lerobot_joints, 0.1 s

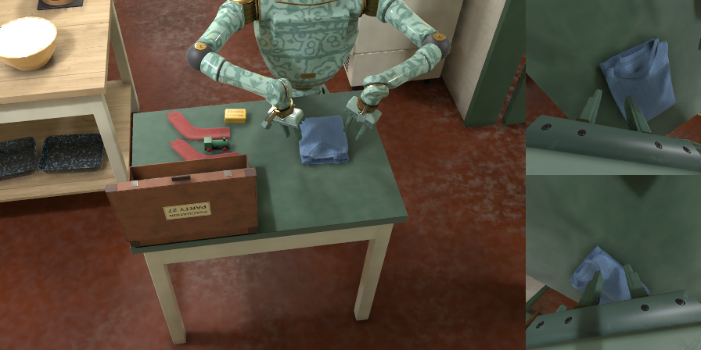R joints 103 35 -98 98 -107 83 74, 525 -103 99, 2 25 -97, -59 -78 -21, 39. L joints 97 35 -90 96 120 -89 48, 527 103 96, 0 -27 -96, -62 -76 21, 41. Torso joints 252. Base. Camera 1894 -287 1542, -64 4 -77, 8 100 -2
{"right_j1.pos": 103.5, "right_j2.pos": 34.7, "right_j3.pos": -98.0, "right_j4.pos": 97.7, "right_j5.pos": -107.2, "right_j6.pos": 82.7, "right_j7.pos": 74.3, "right_grip.pos": 35, "left_j1.pos": 97.4, "left_j2.pos": 34.9, "left_j3.pos": -90.3, "left_j4.pos": 96.0, "left_j5.pos": 120.3, "left_j6.pos": -88.6, "left_j7.pos": 47.9, "left_grip.pos": 37, "t1.pos": 251.9, "forward.pos": 0.0, "left.pos": 0.0, "turn_left.pos": 0.0}

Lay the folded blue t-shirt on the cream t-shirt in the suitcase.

{"right_j1.pos": 103.4, "right_j2.pos": 36.4, "right_j3.pos": -98.3, "right_j4.pos": 101.8, "right_j5.pos": -108.8, "right_j6.pos": 80.2, "right_j7.pos": 69.8, "right_grip.pos": 35, "left_j1.pos": 97.4, "left_j2.pos": 37.0, "left_j3.pos": -91.1, "left_j4.pos": 100.0, "left_j5.pos": 117.7, "left_j6.pos": -85.0, "left_j7.pos": 56.6, "left_grip.pos": 39, "t1.pos": 251.9, "forward.pos": 0.1, "left.pos": 0.0, "turn_left.pos": 0.0}
